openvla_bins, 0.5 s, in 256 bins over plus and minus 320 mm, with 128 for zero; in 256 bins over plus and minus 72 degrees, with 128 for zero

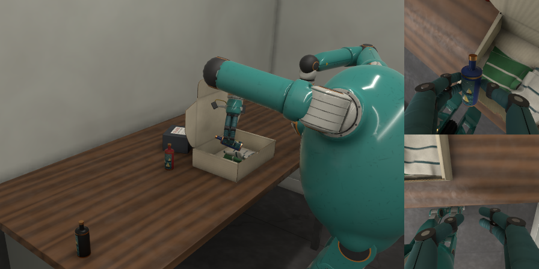R 397 -50 1623, -3 92 38, 60 -29 75, 26, tips 0 -22 145, 12 21 146, -12 21 146. L 98 19 1471, -14 99 3, 12 -2 99, 30, tips 0 23 145, 12 -24 146, -12 -24 146. Base. Camera 704, 3 -93 -38

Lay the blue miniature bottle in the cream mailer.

128 128 128 128 128 128 54 128 128 128 128 128 128 128 128 128 160 115 174 145 176 112 31 128 128 128 128 128 128 128 128 128 128 128 128
